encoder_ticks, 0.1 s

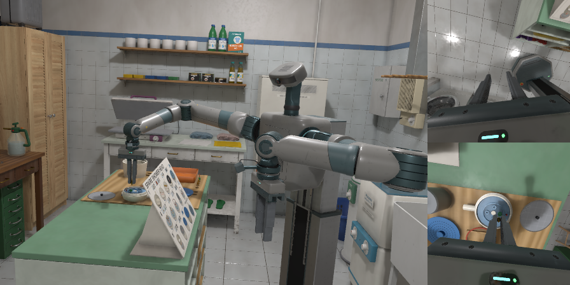R joints 110 66 -124 91 -83 74 -38, 579 -540 98, 0 -1 -100, 86 -52 0, 11. L joints 108 75 -100 129 -82 93 -136, 437 393 200, 0 0 -100, -17 -99 0, 44. Torso joints 734. Base. Camera 1033 1199 640, -45 -87 -18, -89 45 5
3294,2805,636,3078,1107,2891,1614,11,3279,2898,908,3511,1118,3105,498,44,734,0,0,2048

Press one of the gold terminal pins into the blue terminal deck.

3275,2793,643,3115,1099,2875,1663,0,3280,2898,908,3511,1118,3105,498,44,734,0,0,2048
